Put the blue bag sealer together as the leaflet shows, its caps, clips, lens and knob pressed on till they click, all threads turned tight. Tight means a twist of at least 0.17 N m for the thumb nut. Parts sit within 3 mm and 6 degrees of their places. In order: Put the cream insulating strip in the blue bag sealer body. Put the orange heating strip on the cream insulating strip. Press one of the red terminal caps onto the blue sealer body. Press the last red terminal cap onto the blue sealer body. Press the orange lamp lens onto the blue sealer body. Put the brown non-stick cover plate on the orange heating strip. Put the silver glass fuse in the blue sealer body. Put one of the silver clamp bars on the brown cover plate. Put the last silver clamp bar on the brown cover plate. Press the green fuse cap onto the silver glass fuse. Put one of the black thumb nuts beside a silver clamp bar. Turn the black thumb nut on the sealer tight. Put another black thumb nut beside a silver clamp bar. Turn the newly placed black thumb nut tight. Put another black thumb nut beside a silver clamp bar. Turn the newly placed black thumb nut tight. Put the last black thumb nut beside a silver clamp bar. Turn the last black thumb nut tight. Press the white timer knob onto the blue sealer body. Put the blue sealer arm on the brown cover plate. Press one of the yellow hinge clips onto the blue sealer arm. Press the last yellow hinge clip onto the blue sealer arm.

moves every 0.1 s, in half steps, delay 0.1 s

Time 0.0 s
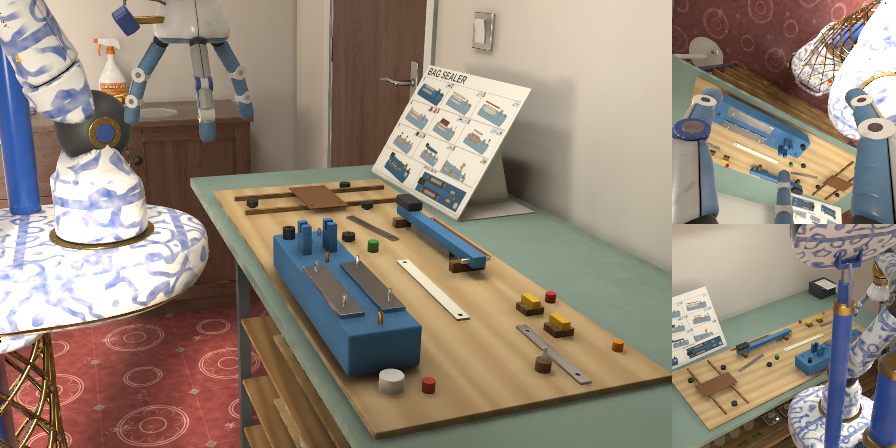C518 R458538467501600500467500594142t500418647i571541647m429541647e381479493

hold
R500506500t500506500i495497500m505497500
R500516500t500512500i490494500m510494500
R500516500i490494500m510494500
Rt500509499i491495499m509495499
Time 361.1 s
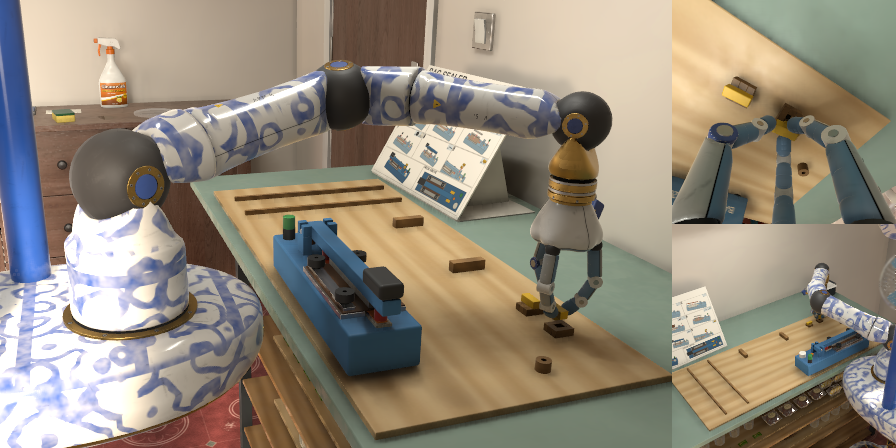C518 R576600476501600500533500406015t500481646i512506646m487507647e499535510

R407458545
R396458551498502502500t500507497i491496495m510495495e404468564
R390458554t500508496i490495494m511494494e399474558
R390458552i489495494e394476551
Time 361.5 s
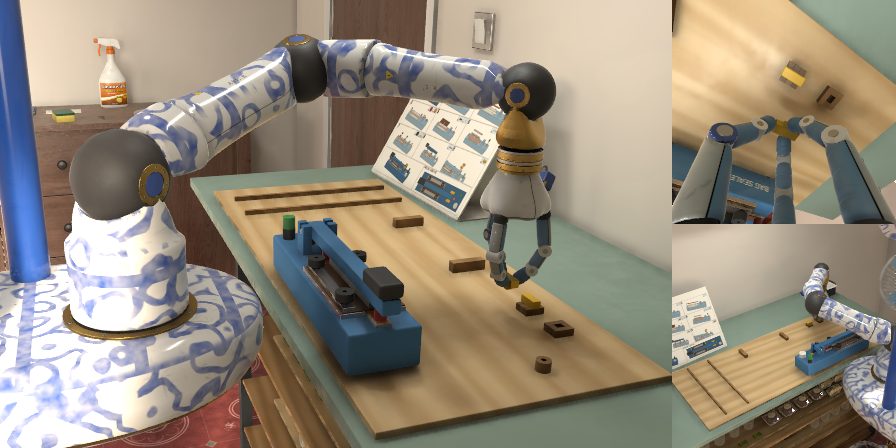C518 R557591486501600500533500406015t500481646i512506646m487507647e479527523

R390460552t500508497e389476542
R388462552500502502500e386478534
R386462554m512494494e383482526
R388462552e381488519
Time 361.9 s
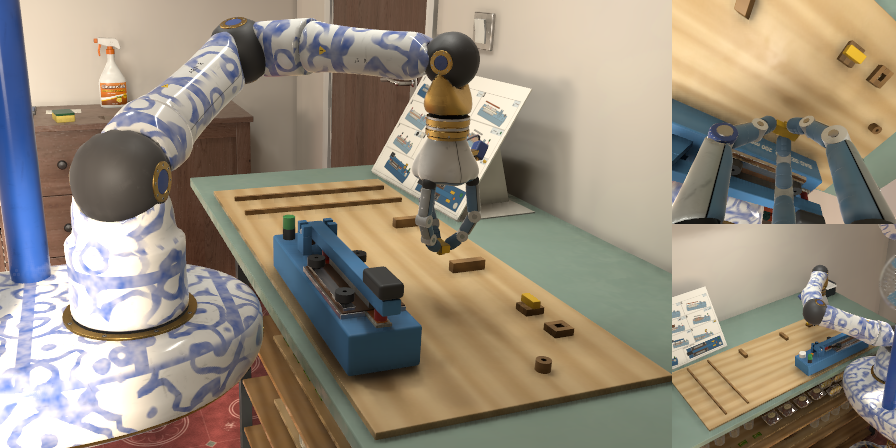C518 R534583497502600500532500405015t500482646i511506646m487507646e455523530

R388464554e378494511
R388468552e379500503
R398476549e391506497
R413488540
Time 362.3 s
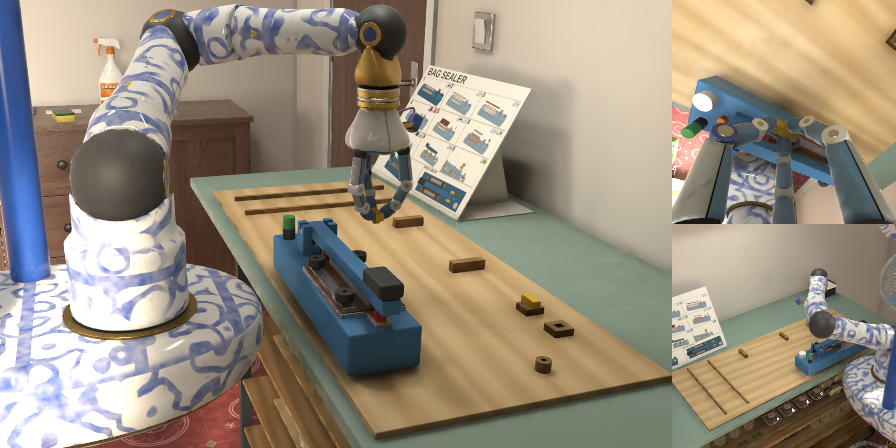C518 R511576508502600500532500405015t500482646i511506646m487507646e430523531

R439502529
R462510517498502502500
R483510508t500506498i491496496m510495495
R495504505500500502500t500505498i493497497m508496496
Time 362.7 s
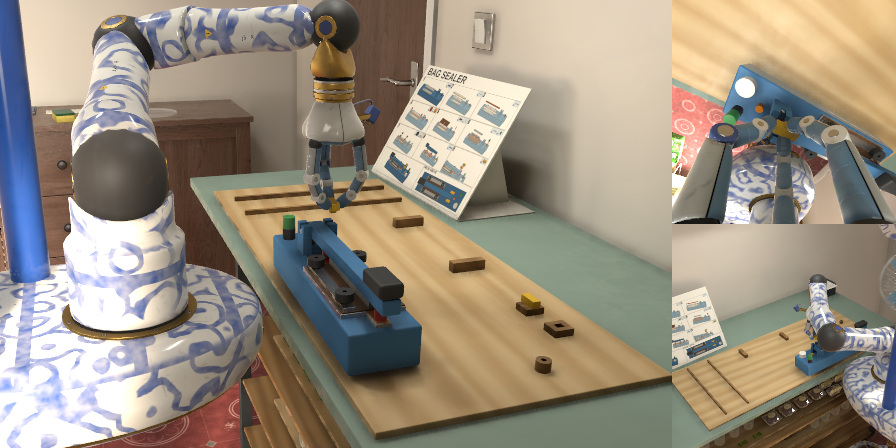C518 R499577513501600500531499405015t500482646i511506646m487507646e419525530

R500500500
hold
hold
hold
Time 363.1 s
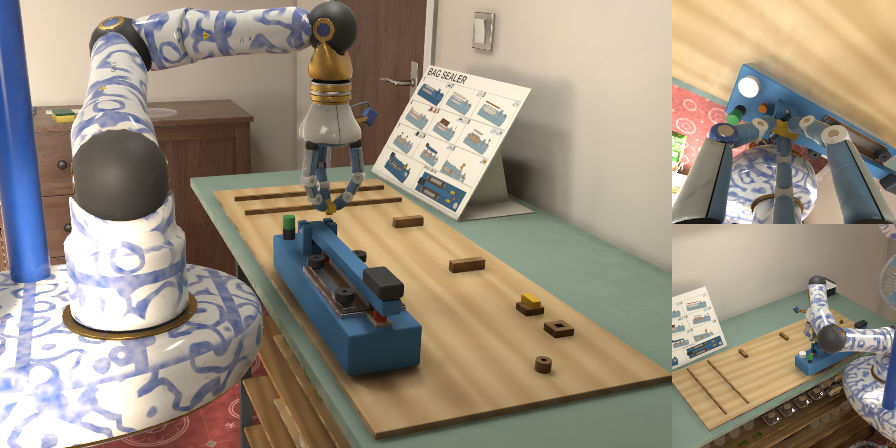C518 R499577513500600500531500405015t500481646i512507647m487507646e420525530

R502504502
R505510505
R505514505
R502512502500502500500
R500510500
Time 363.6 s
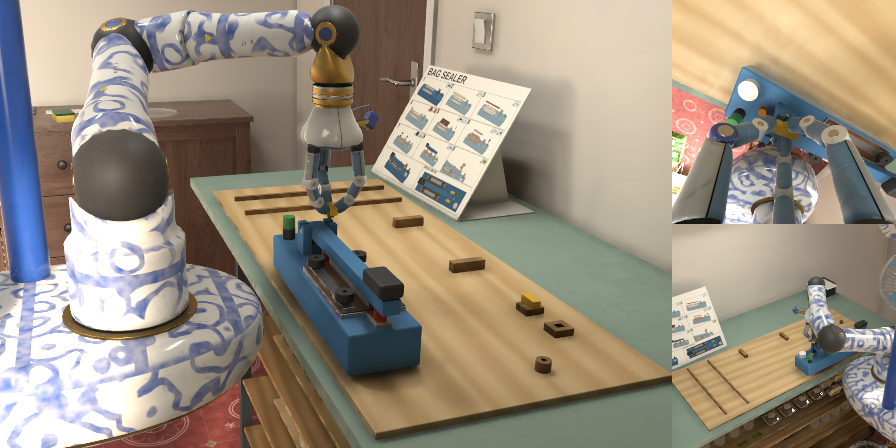C518 R500579514500600500531500405015t500481646i512507647m487507646e420526531

R500508500
R500506500
Rt500506497i491496495m509495495
Rt500507497i490495494m510494494
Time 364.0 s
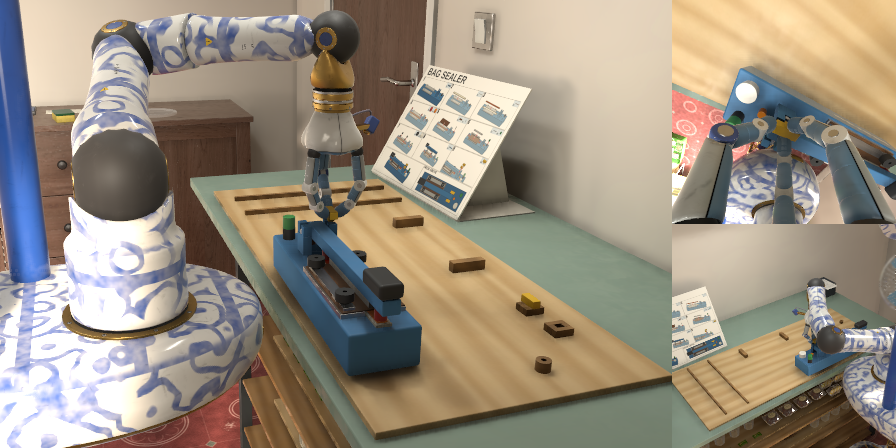C518 R500580514500600500530500405015t500482646i512507646m487508646e420526531

Ri489495494m511494494
hold
hold
R500506500t500514493i481490488m520489488
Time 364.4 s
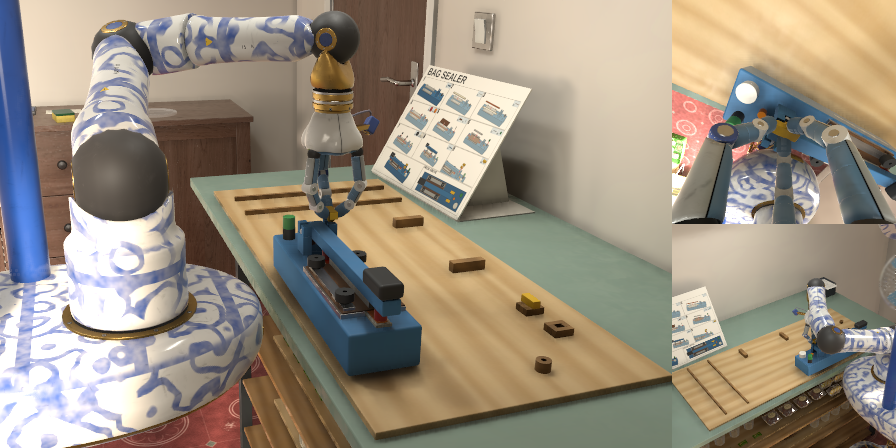C518 R500580514500600500530500405014t500482646i511506646m487507646e420526531

R500512500t500523487i471484477m530483477
R500514500t500526484i467482472m533481472
R500516500
R500520500m533482473
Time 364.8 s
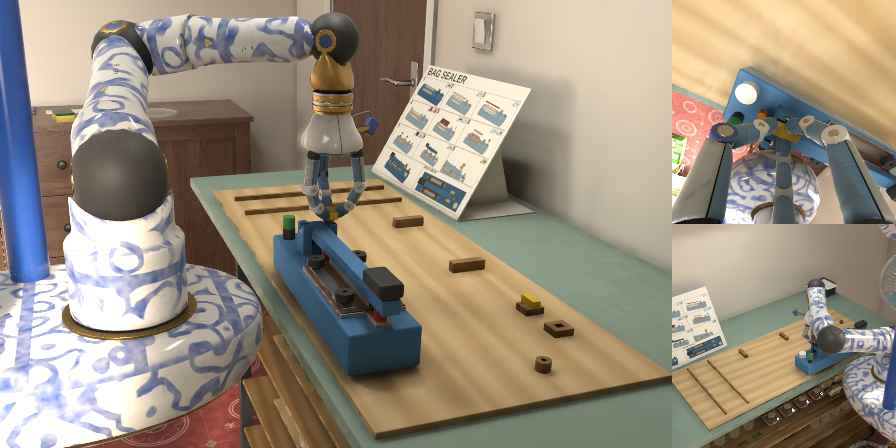C518 R500582514500600500530500405009t500486643i510503644m488503645e420527531

R502514498t500521487i468486474m534486473
R501510496i468487474m534487473
hold
Rm535488474
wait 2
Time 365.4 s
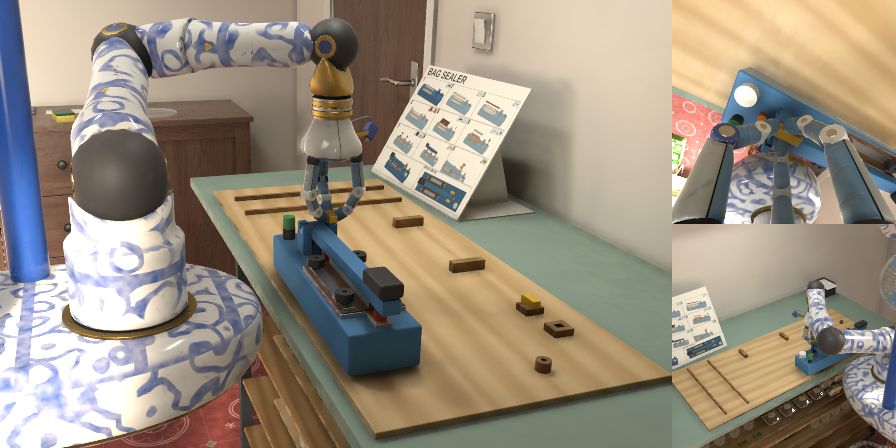C518 R500583514500600500530500405008t500486644i510503644m488503644e420527531

R501512496
R501516496t500521488i467488474m535488473
Rt500523486i469485474m533485474e501512504
hold
hold
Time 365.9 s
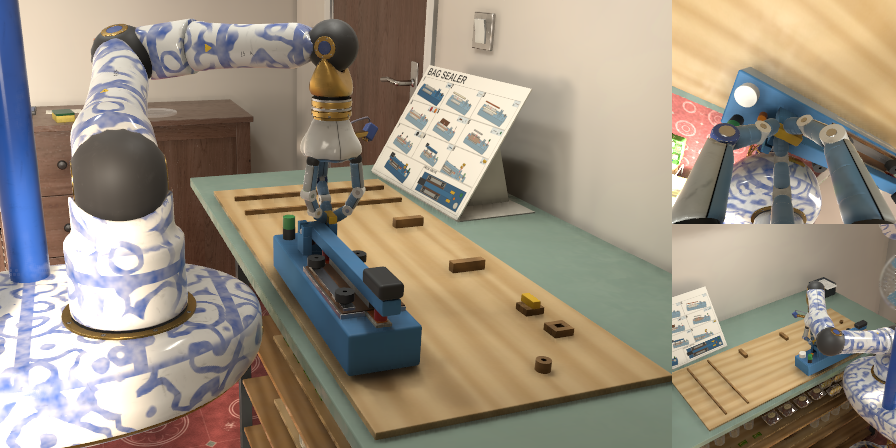C518 R500583514500600500531500405008t500486644i510502644m488502644e420528531

hold
R503508495
R503502495
R503498495
R501494496
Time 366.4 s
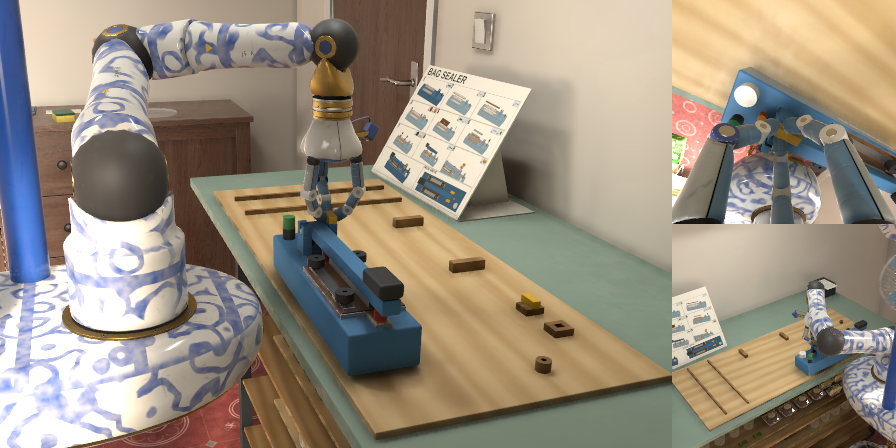C518 R500583514500600500531500405009t500486644i510502644m488502644e420528531

R501494496
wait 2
R503498495t500512494i483492489m519492489
R503500495t500500499i499500500m501500500
Rt500499500i501500500m499500500
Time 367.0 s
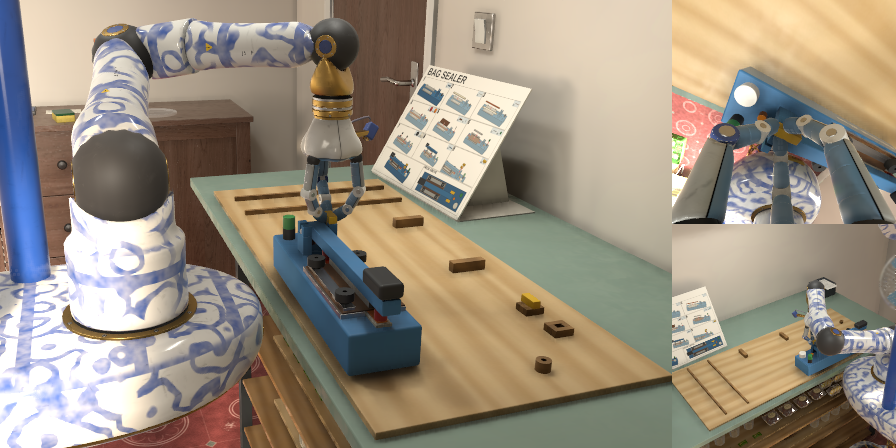C518 R500583514500600500530500405011t500484645i511502645m487502645e420527531

Rt500499500i501501500m499501500
Rt500500499i501502499m499502499
Rt500499500i502502500m499502500
Rt500493501i510508501m493508501
Rt500490501i509508502m491510501
